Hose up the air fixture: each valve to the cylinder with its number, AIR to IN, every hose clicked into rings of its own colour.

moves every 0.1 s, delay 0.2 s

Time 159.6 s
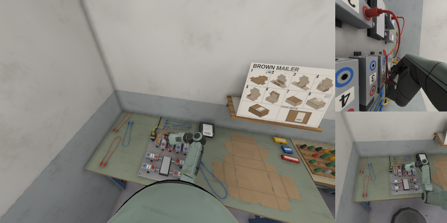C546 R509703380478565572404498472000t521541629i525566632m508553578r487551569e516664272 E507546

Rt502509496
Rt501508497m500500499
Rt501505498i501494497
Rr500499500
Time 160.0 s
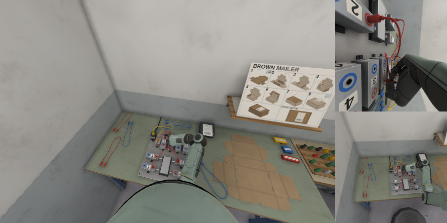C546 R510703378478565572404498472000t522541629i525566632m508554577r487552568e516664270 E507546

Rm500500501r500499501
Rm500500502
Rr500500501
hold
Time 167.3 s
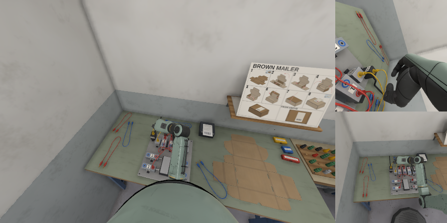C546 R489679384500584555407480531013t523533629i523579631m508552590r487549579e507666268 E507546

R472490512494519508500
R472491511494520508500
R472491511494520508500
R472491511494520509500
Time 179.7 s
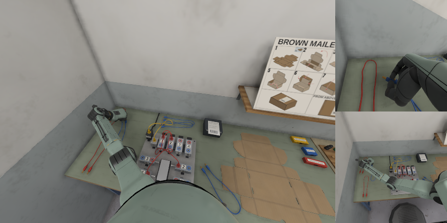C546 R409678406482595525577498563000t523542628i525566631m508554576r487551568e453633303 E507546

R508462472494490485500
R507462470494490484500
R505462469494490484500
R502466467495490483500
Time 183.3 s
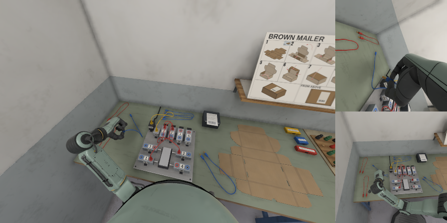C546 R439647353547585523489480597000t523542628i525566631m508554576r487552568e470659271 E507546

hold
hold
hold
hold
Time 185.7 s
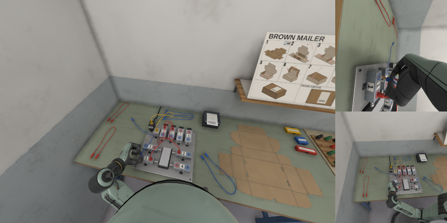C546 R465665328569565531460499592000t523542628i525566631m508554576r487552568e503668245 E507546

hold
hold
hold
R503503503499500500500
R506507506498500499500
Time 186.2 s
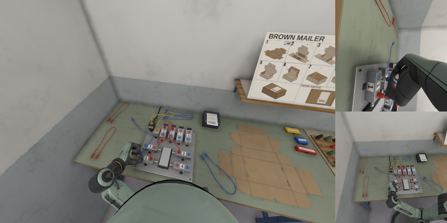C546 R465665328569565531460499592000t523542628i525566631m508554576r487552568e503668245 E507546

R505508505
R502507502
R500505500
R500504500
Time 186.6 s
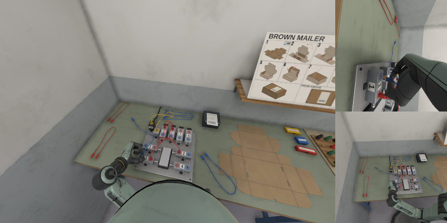C546 R467668330570565529460502592000t523542628i525566631m508554576r487552568e504668244 E507546

R500504501
R501503501
R500503500
R499503499
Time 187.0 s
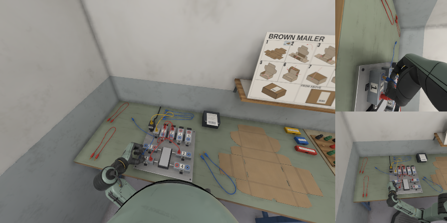C546 R467670330570565529460501592000t523542628i525566631m508554576r487552568e505668244 E507546

R497503498
R494503497
R492503496
R492503496
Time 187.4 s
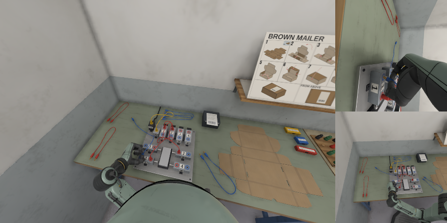C546 R466670330570565530460501592000t522542628i525567631m508554576r487552568e505668244 E507546

R493502496
R495501496t506521489i505477482
R497501497
hold
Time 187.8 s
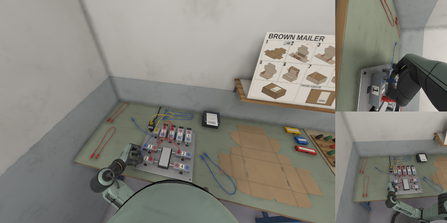C546 R464671329570565530460501592000t521542628i525567631m508554576r487552568e504668244 E507546

hold
hold
hold
hold
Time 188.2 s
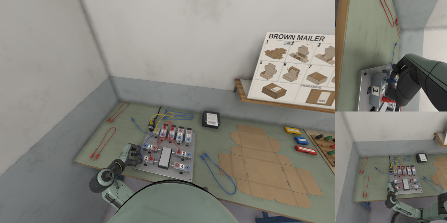C546 R464670328570565530460501592000t521542628i525567631m508554576r487552568e503668244 E507546

hold
hold
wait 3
R500501498
R501501499
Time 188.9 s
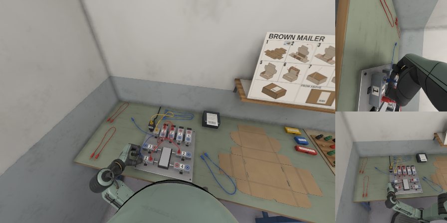C546 R464670328570565530460501592000t521542628i525567631m508554576r487552568e503668244 E507546

hold
R500502498
R500503498
R500505498
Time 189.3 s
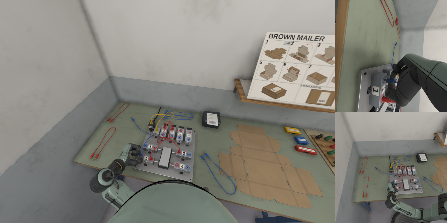C546 R464671329570565530460501592000t522542628i525567631m508554576r487552568e504668244 E507546

R500505498
R500504498
hold
Rt506521488i505477481
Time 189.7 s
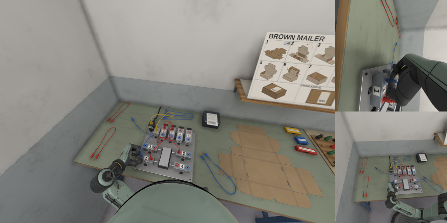C546 R464671329570565530460501592000t521542628i525567631m508554576r487552568e504668244 E507546

hold
R500503498
hold
Rt505516492i504481487
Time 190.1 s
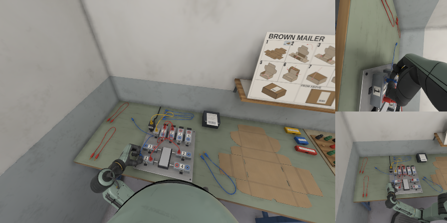C546 R464672329570565530460501592000t522542628i525567631m508554576r487552568e504668244 E507546

R500501499t501506498i501493496
R500500499t500499500i500501500
R500499500
R500498500t500499500i500501500
R501494500t500499500i500501500
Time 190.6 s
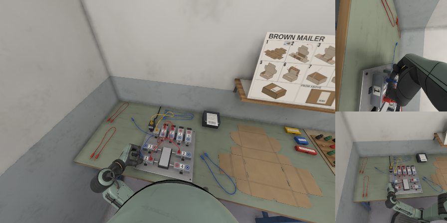C546 R464672329570565529460501592000t521541628i524568631m508554576r487552568e504668244 E507546

R502489500t500497500i500503500
R502486501t500494500i499507499m500499504r500499503
R502487501t501496500i499507499m500499507r500498507
R501493501t501499500i499503499m500500507r500497508
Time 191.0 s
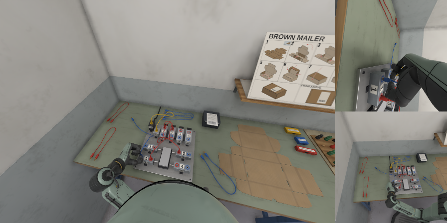C546 R464669329570565530460501592003t521540628i524570632m508554576r487552568e503668245 E507546

Rt501502500m500500507r500499506
Ri500499500m500500507r500499505
hold
Ri500499500r500500502
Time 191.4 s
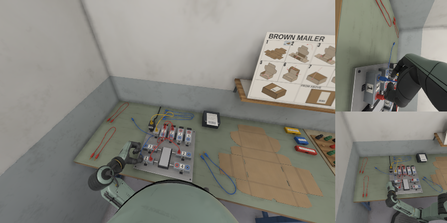C546 R465666329570565529460501592008t522537628i524575630m508553585r487549577e502668246 E507546

Rt500503500i501495500
hold
R500501500t500503500i501495500
R500502500t500503500i500495500
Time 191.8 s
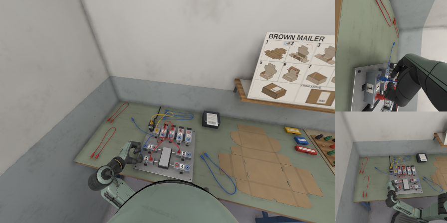C546 R465666329570565529460501592006t522538628i524574631m508553589r487548579e502668246 E507546

Rt500503500i500495500
R500501500t500503500i501495500
R500501500t500504500i501496500
R500502500t500504500i501496500
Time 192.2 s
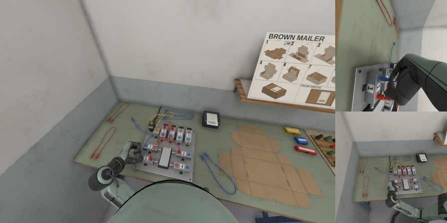C546 R465666329570565529460501592000t522543629i525566631m508553589r487549579e502668246 E507546

R501504500t500504500i499500500
R501506500t500504498i500495498
R501508500t502510494i502490494m500500497r500500497
R501510500t502507496i501492496m500500496
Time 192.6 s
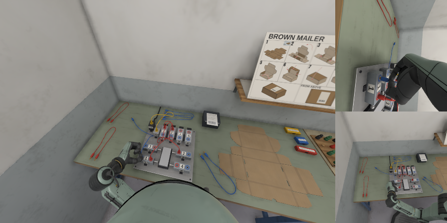C546 R465667329570565530460501592000t521545629i525564631m508553589r487549579e502668246 E507546

R501512500t502508496i501491496m500500496r500500497
R501514500t502509496m500500497r500501497
Ri502491496
R503510500t503511495i502490495
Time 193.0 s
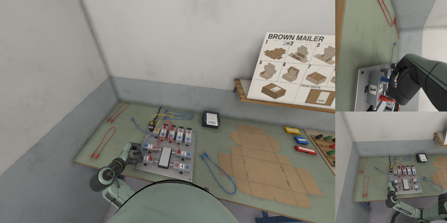C546 R464669329569566530460500592000t521544629i525564630m508553585r487549576e503668245 E507546

hold
hold
R501505500t503510495i502491496m500500499
R500501499500500500500t502501499i500501499m500500502r500499502
R500500500t501492500i498513500m499500505r500499505
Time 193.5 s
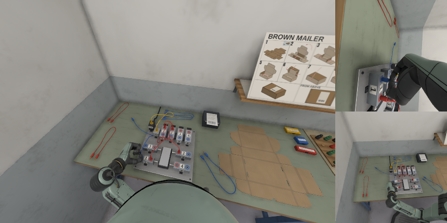C546 R464669329569566530460500592000t521545628i525564630m508553584r487550574e503668245 E507546

R500499500t501487502i498517501m499500506r500499505
R500497500t501487502i498514501
R500495499t500494500
R497489498i499501500
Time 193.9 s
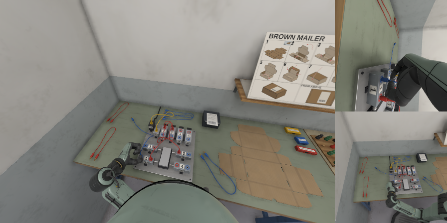C546 R464668329569566530460500592007t522538629i524575630m508553588r487548579e503668245 E507546

R492481498
R485472497
R480467499499502501500
R478472515499508506500
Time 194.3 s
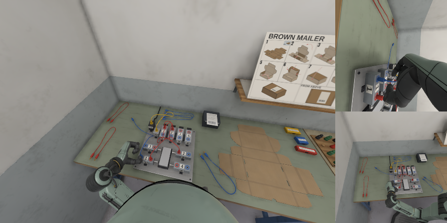C546 R463663328569566530460500592016t522532629i523581630m507553589r487548580e500668247 E507546

R477481533500513510500
R478491544500515512500
R480497548501516514500
R482502549502516515500
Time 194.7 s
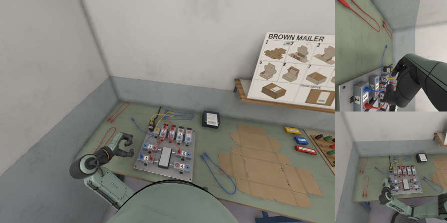C546 R454652332567570524468498595016t522532629i523581631m507553589r487548580e481665259 E507546

R484506548503515515500
R485508547504515515500
R485510547504515515500
R485512548504515515500
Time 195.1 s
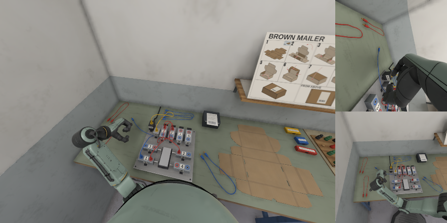C546 R444652355553584508496493600016t522532629i523581631m507553589r487548580e469657275 E507546

R486513547504515515500
R487514546504515516500
R488516546504515517500
R490519546504515517500
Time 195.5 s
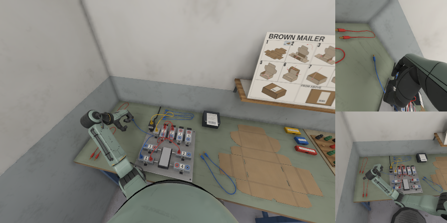C546 R437657376535594501522490597016t522532629i523581631m507553589r487548580e463649289 E507546

R491521544504514517500
R494522537504512516500
R496521530503510513500
R498517522503507510500
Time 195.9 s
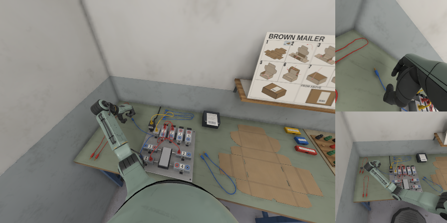C546 R431665396511599500546495589016t522532629i523581631m507553589r487548580e462639302 E507546

R499513515503505508500
R500509507
R499503501501501502500
hold
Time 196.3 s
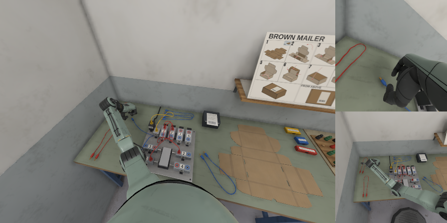C546 R429672407496600503557500582016t522532629i523581631m507553589r487548580e463636307 E507546

hold
R495505499503501501500
R490510499506502502500
R490516500509502505500
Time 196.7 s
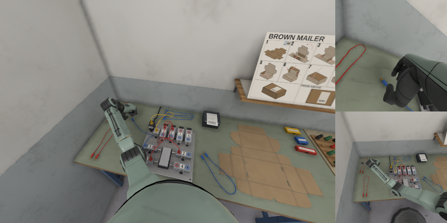C546 R429673407494600504558500582016t522532629i523581631m507553589r487548580e463636307 E507546

R495518502511501508500
R507517503508499510500
R517512505504497511500
R518508505502497510500
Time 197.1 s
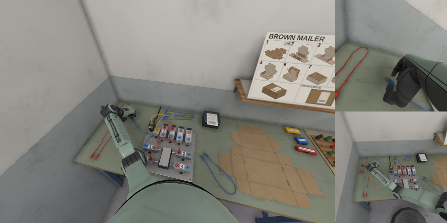C546 R425679408487598516560495580016t522532629i523581631m507553589r487548580e465641302 E507546

R513506503501498507500
R506508502501498503500
R502512501
R500512500
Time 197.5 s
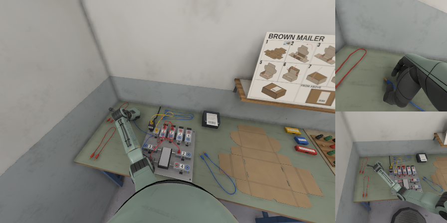C546 R430683410473594519557500582016t522532629i523581631m507553589r487548580e473648298 E507546

R500509500
R501506499
R501504499
hold
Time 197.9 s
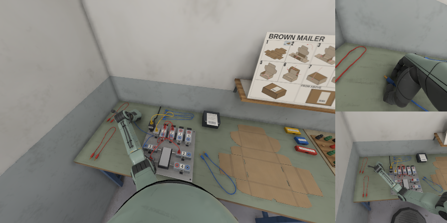C546 R431688410472594519556500583016t522532629i523581631m507553589r487548580e474649297 E507546

R500501500
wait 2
Rt500504500i500496500
Rt500505500i501495500
Ri501495500
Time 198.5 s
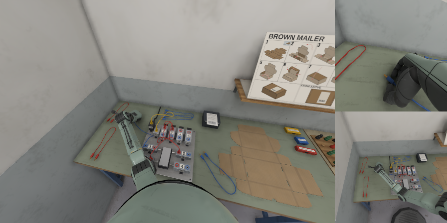C546 R431689410472594519556500583016t522532629i523580631m507553589r487548580e475649297 E507546

Ri501495500
Ri500495500
Rt500502500i500495500
Rt500503500i501495500
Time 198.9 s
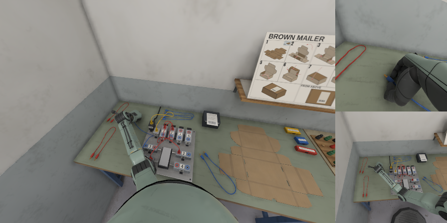C546 R431689410472594519556500583008t522537629i524574631m507553589r487548580e475649297 E507546

Rt500503500i501495500
Rt500503500i501495500
Rt500500499i500498498
Rt500503498i500496497m501500496r500500497
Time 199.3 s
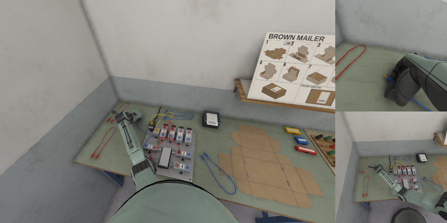C546 R431689410472594519556500583003t523539629i525569631m507553589r487548580e475649297 E507546

Rt501506497i501494496r500500496
Ri501495497m500500496
Rt501505499i501496499m500500496r500500497
Rt500503500i500498500m500500496r500500497
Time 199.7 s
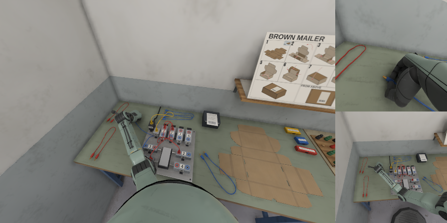C546 R431689410472594519556500583001t522540627i525567630m508553586r487548576e475649297 E507546

Rm500500496r500500497
Rm500500496r500501497
R500495500t501503499r500501497
R500486500
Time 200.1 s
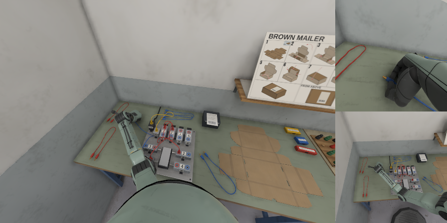C546 R431689410472594519556500583001t522540628i525567631m508553581r487548573e475649297 E507546

R498475497500499497500t501504499i501496498r500501498
R496467490500496492500
R494462481501492487500i501495498r500501499
R493461474501489483500t501505498m500501499
